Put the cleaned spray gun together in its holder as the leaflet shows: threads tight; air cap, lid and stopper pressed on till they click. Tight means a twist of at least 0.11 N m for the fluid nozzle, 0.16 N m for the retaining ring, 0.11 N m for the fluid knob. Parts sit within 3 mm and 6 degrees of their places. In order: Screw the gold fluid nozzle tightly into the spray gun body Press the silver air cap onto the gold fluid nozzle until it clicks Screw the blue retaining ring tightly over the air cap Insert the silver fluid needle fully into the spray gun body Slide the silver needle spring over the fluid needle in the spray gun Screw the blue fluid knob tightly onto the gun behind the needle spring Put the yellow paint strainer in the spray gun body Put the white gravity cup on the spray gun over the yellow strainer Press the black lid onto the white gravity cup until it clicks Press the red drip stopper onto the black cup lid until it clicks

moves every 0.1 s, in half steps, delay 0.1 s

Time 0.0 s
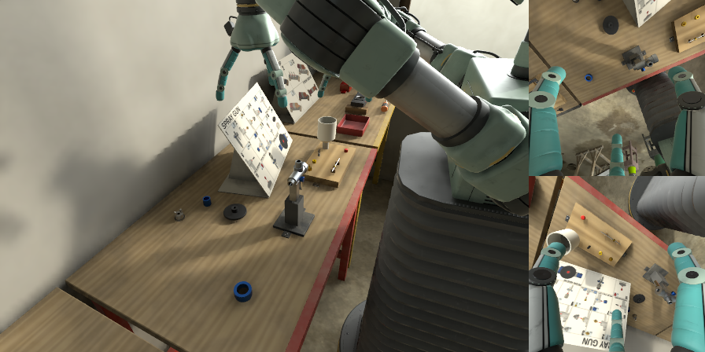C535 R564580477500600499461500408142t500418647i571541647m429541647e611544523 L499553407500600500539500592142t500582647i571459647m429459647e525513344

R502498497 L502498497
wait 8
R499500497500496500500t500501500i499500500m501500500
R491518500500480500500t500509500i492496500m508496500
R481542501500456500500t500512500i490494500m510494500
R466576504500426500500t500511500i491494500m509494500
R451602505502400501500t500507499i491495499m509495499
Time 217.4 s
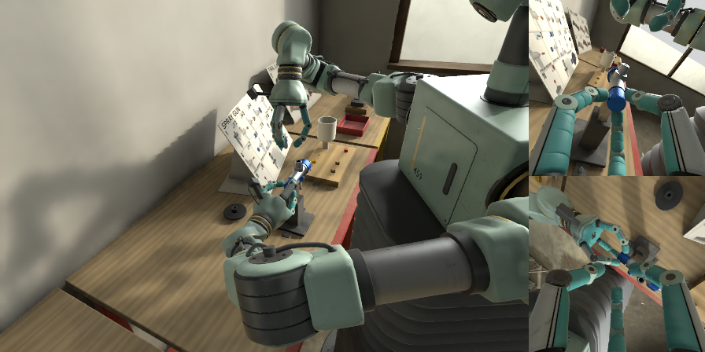C535 R514590418491592462543538582038t500473646i523514646m477513647e543572495 L514620409544501590551418475026t500520646i519490646m481490646e507578301

L503498502t500498499i496502498m504502498
L503498502503500506500t500492496i489506494m511506494
L504498500510500519500t500490495i487508493m514508493
L503498499529500558500t500492496i489506494m512507494
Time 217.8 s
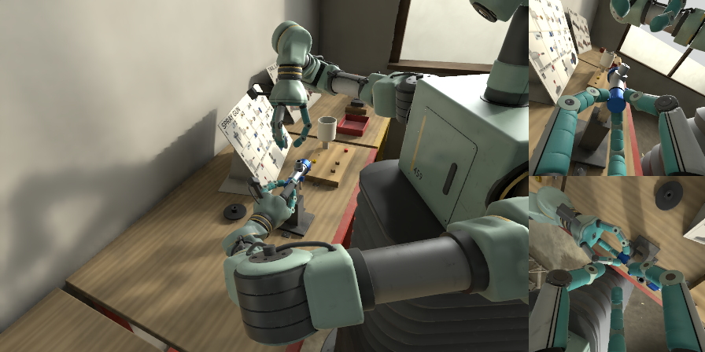C535 R514590418491592462543538582038t500473646i523514646m477513647e543572495 L515620409545501590551418475021t500518646i517490646m484491646e507578302

L504498497549502596500t500492496m512506494
L503498499565502629500
L503496499574502645500i489506495
L503496499578500652500t500490495i487508493m515507492
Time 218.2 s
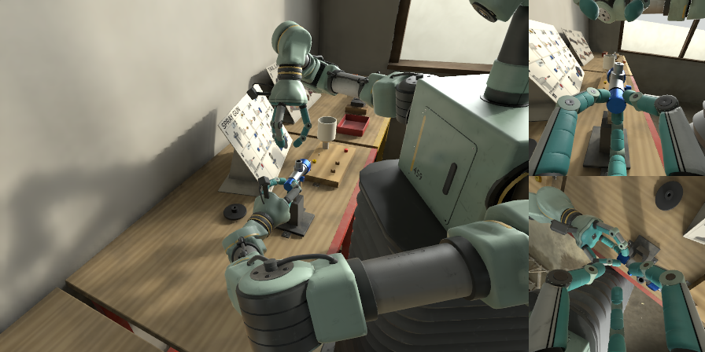C535 R514590418491592462543538582038t500473646i523514646m477513647e543572495 L515620409545501589576448462020t500517645i516491645m484492646e508583299

L501496498579500653500t500488494i484510491m518508490
L502496497579502653500t500486493i482511490m520509489
L502496497579502653500
L502496497578502654500
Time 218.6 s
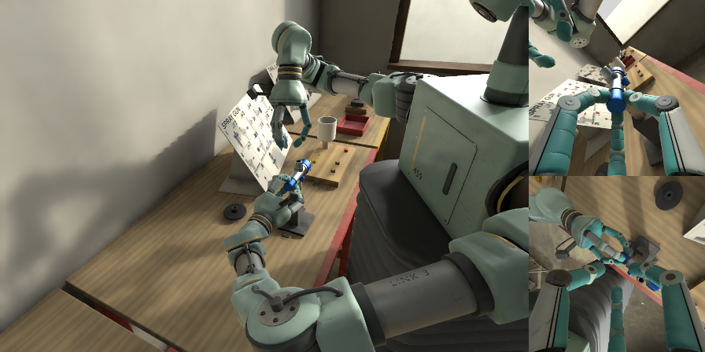C535 R514590418491592462543538582038t500473646i523514646m477513647e543572495 L515620410545501589585532457019t500517645i516491645m484492646e511593295

L501496498578502654500i483510490
L502496497578502654500
L502496497579502653500
L502496497579502653500
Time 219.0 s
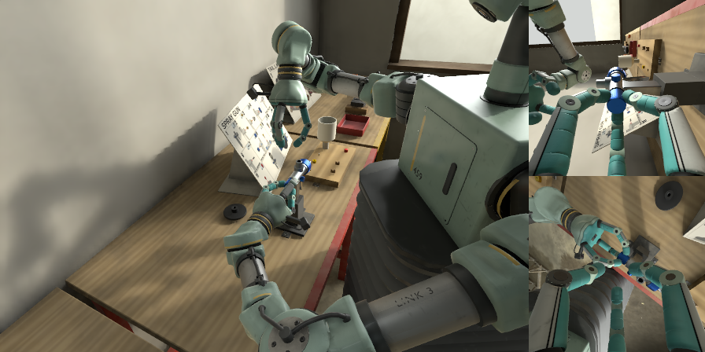C535 R514590419491592462543538582038t500473646i523514646m477513647e543572495 L515620410545501589531593483019t500517645i516491645m484492646e514602293

L502496497581502654500
L502496497580500655500
L504498497580500655500
L504498497578500654500
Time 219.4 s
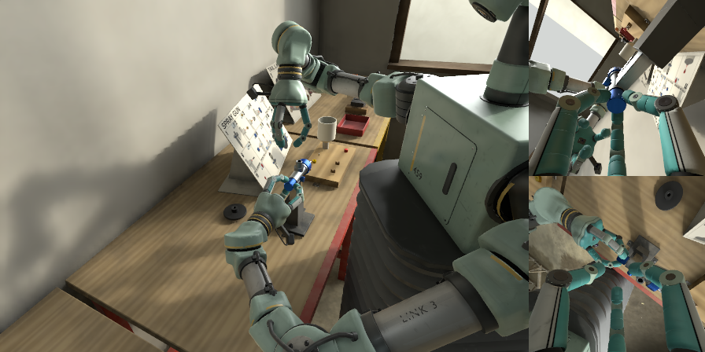C535 R514590419491592462543538582038t500473646i523514646m477513647e543572495 L515620410545501589456587522019t500517645i516492645m485492645e519611294

L504498497578502654500
L504498497578502654500i483509491
L503498499578502654500
L503498499578502654500
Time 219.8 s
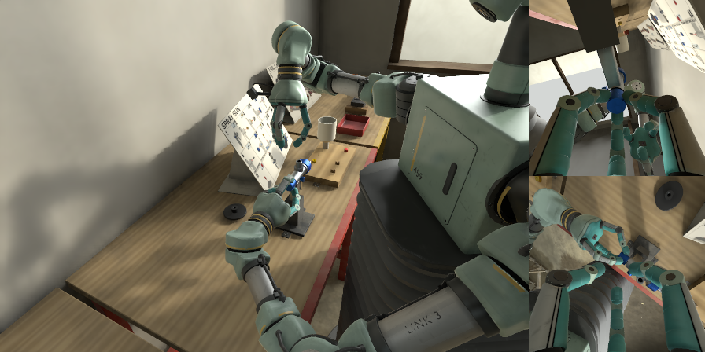C535 R514590418491592462543538582038t500473646i523514646m477513647e543572495 L515620410545501589412517544019t500517645i516491645m485492645e523618295

L503498499578502654500
L502498497578502654500
L503498499580502655500
L503498499581502654500t500487494m518508490
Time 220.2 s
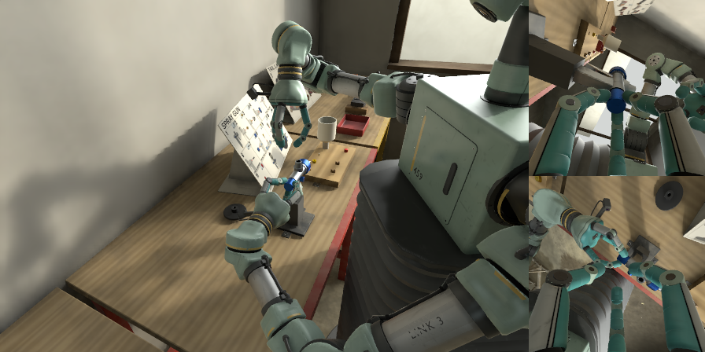C535 R514590418491592462543538582038t500473646i523514646m477513647e543572495 L515620410545501589433435535019t500517645i516491645m485492646e526623297

L503498499581502654500
L501498498579502653500
L502498497578500652500
L503498499570500633500
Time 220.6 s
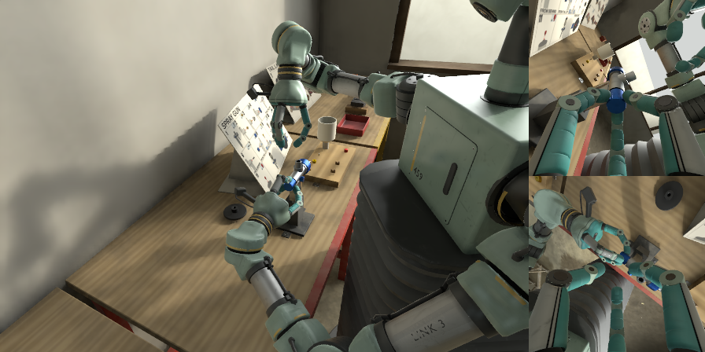C535 R514590418491592462543538582038t500473646i523514646m477513647e543572495 L515620410545501589503400500019t500517645i516491645m485492646e529627299

L504496497556500612500t500492496i490506495m513504494
L503498499543500586500t500491496i491508495m515502493
L501498498531500563500t500489495i491511494m519502492
L501498498521502540500t500487494i488515492m521503490
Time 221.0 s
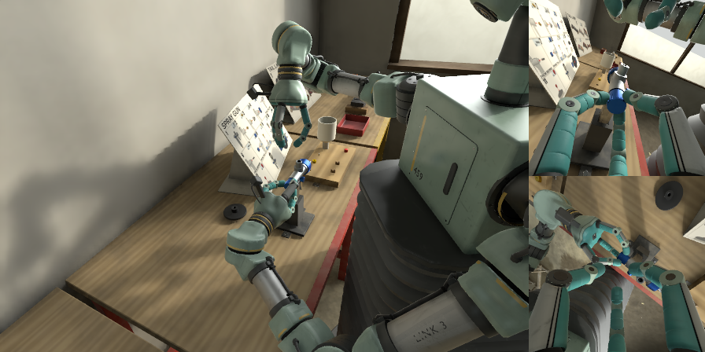C535 R514590418491592462543538582038t500473646i523514646m477513647e543572495 L515620410544501590560425471020t500517645i514488645m483494646e531629301

Lt500486493i488516490m521503490
L502496497506500510500i488518490m521502490
Lt500487494i489518491m520501491
hold
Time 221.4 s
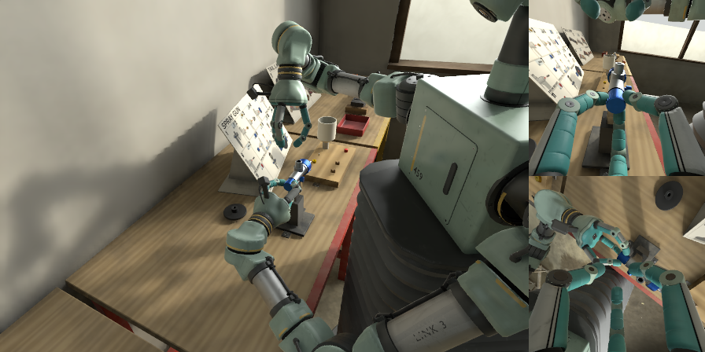C535 R514590419491592462543538582038t500473646i523514646m477513647e543572495 L515620410545501589571439465019t500517645i513487645m484495645e531630301

Li490519491m520500491
Lt500490496i490511494m514504494
Lt500497498i497505498m506500498
L500496496t500501500i501500500m500499500
L500496496t500502500i502500500m499498500
L499496493t500503500i503499500m498498500
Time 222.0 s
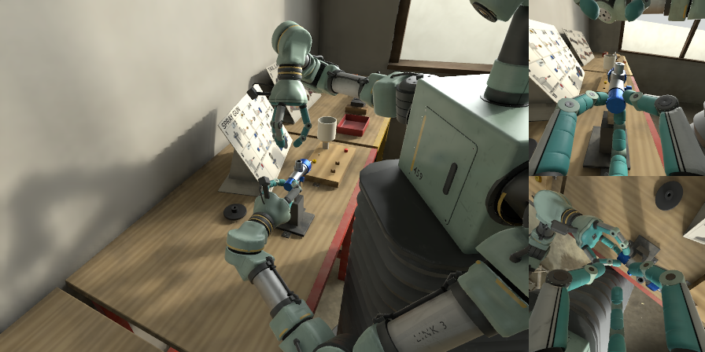C535 R514590419491592462543538582038t500473646i523514646m477513647e543572495 L515620410544501590572440465021t500518645i514486646m482495646e531630301

L494496483t500504500i504499500m497498500
L489496471
L482496458m498498500
L481496452t500502500i503501500m499497500
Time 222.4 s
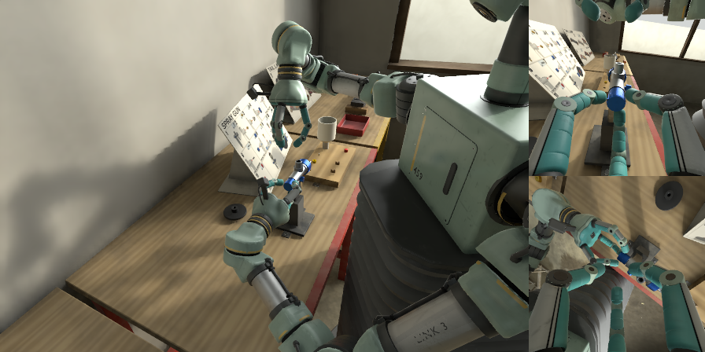C535 R514590418491592462543538582038t500473646i523514646m477513647e543572495 L514620408544501590572440465029t500522646i518485646m479493646e531629300

L485498462t500503501i503502501m499496501
Li503502501m499496501
hold
Li501501500
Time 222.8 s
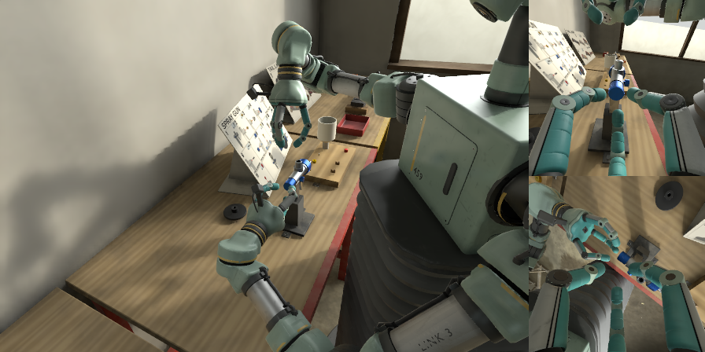C535 R514590418491592462543538582038t500473646i523514646m477513647e543572495 L511620402544501590572440465034t500525646i521486647m478489646e531628296

hold
hold
L504486468490498506500
L508476433480494512500
L509460386464488519500
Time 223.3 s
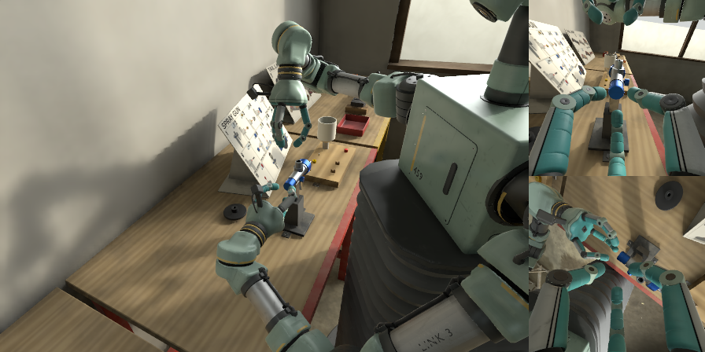C535 R514590419491592462543538582038t500473646i523514646m477513647e543572495 L511620401544501590572440465035t500525647i522487647m478488647e531628295

L514448349454486525500
L515440327448482528500t500501500
L516436316442482529500
L517436315441480531500
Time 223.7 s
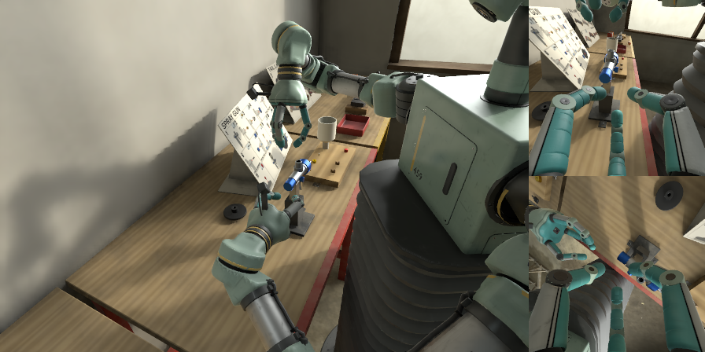C535 R514590418491592462543538582038t500473646i523514646m477513647e543572495 L512614383537524590580443482035t500526647i522487647m478488647e530617274

L517434315439480530500
L520434314439480530500
L520436314439482530500
L517436315439482530500
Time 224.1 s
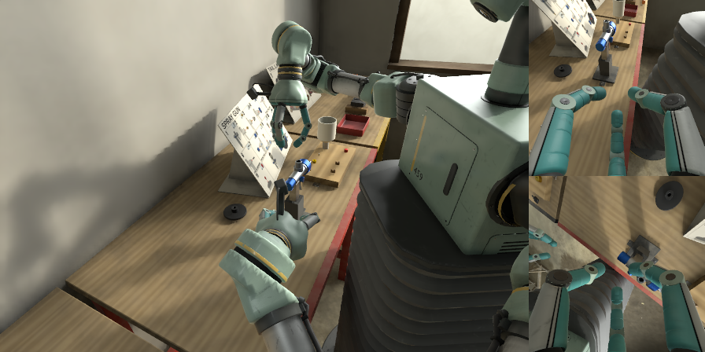C535 R514590418491592462543538582038t500473646i523514646m477513647e543572495 L514606355522555581589454508035t500526647i522487647m478488647e535596250

L517438315439482530500
L516436316439482530500
L519438320440482528500
L515446343447484525500
